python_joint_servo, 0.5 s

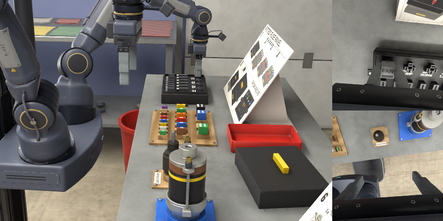R joints -8 -8 -6 88 -21 99 -1, 325 -328 292, 0 0 -100, 0 -100 0, 110. L joints 22 29 -3 76 -18 68 -16, 485 456 66, 0 0 -100, 5 -100 0, 28. Torso joints 451. Base. Camera 477 -1353 596, -6 93 -36, 100 7 2
right.servo_j([-0.137, -0.132, -0.100, 1.543, -0.368, 1.733, -0.021])
right.gripper.move(0.110)
left.servo_j([0.391, 0.505, -0.051, 1.322, -0.316, 1.185, -0.280])
left.gripper.move(0.028)
torso.move(0.451)
base.move(0.000, 0.000, 0.000)

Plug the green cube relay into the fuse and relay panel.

right.servo_j([-0.137, -0.132, -0.100, 1.545, -0.368, 1.732, -0.021])
left.servo_j([0.380, 0.489, -0.049, 1.296, -0.314, 1.229, -0.281])
left.gripper.move(0.042)
base.move(0.000, 0.000, 0.001)
